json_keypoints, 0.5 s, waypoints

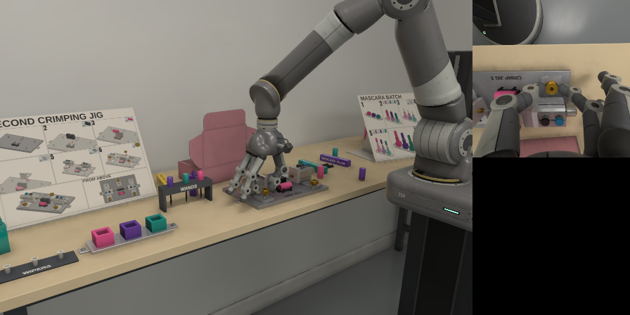R 375 -339 907, 0 0 -100, 100 -7 0, 22, tips 0 -23 176, 30 95 176, 0 22 178, -30 104 173. Base. Camera 1046 460 1283, -56 -79 -27, -82 58 0
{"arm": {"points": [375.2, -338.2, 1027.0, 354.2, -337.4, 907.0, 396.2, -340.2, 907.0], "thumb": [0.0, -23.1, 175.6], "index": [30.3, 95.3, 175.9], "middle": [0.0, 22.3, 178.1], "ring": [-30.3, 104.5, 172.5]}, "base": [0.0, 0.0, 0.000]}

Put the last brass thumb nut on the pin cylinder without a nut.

{"arm": {"points": [375.0, -338.4, 1018.6, 361.4, -337.9, 898.6, 388.7, -339.8, 898.6], "thumb": [0.0, -14.8, 172.7], "index": [30.3, 95.1, 176.0], "middle": [0.0, 9.3, 173.6], "ring": [-30.3, 108.6, 169.8]}, "base": [-0.1, 0.0, 0.000]}
